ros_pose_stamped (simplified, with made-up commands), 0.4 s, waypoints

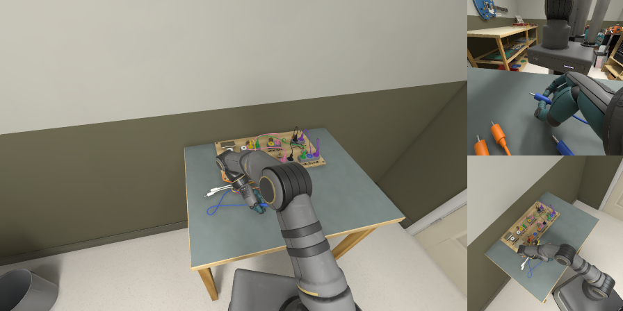R 389 112 28, 9 -68 -73, -99 -13 0, 2, tips 15 28 90, 16 48 91, 6 37 54. Base. Camera 20 171 654, 69 10 -71, 15 -99 0
pose: {position: {x: 0.3887, y: 0.1115, z: 0.0281}, orientation: {x: 0.700, y: -0.613, z: 0.276, w: 0.241}}
gripper: {position: 0.0022}
thumb: {thumb_x: 0.0149, thumb_y: 0.0277, thumb_z: 0.0897}
index: {index_x: 0.0159, index_y: 0.0480, index_z: 0.0912}
middle: {middle_x: 0.0056, middle_y: 0.0370, middle_z: 0.0541}
base: {forward: 0.0000, left: 0.0000, turn_left: 0.000}

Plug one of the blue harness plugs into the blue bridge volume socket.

pose: {position: {x: 0.3919, y: 0.1119, z: 0.0411}, orientation: {x: 0.691, y: -0.623, z: 0.285, w: 0.232}}
gripper: {position: 0.0000}
thumb: {thumb_x: 0.0156, thumb_y: 0.0310, thumb_z: 0.0884}
index: {index_x: 0.0165, index_y: 0.0444, index_z: 0.0891}
middle: {middle_x: 0.0056, middle_y: 0.0369, middle_z: 0.0537}
base: {forward: 0.0003, left: -0.0003, turn_left: 0.000}
